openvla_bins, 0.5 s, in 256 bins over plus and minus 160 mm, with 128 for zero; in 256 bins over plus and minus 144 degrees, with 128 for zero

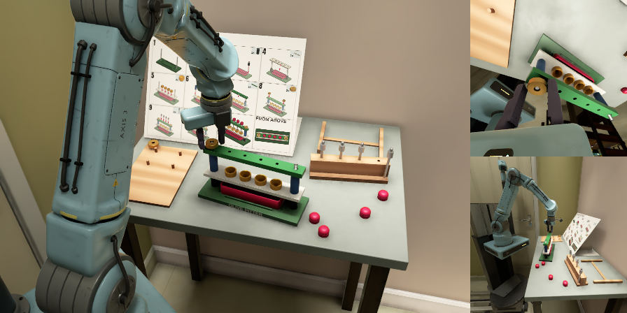R -37 -40 1005, 3 79 61, 93 -25 27, 36. Base. Camera 736, -3 -79 -62

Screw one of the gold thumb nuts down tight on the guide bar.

117 123 134 126 86 95 125 128 128 128
